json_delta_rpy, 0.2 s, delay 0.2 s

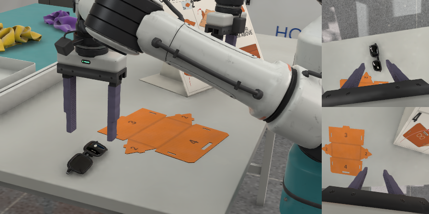R 404 -264 103, 0 8 -100, -11 -99 -8, 60. L 526 117 69, 0 0 -100, 99 14 0, 80. Base. Camera -27 906 515, 42 -83 -37, -88 -47 6

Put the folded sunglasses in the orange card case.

{"left": {"position": {"x": 0.1, "y": 1.7, "z": -17.2}, "rotation": {"roll": 0.0, "pitch": 0.0, "yaw": 0.2}, "grip": 0.48}}
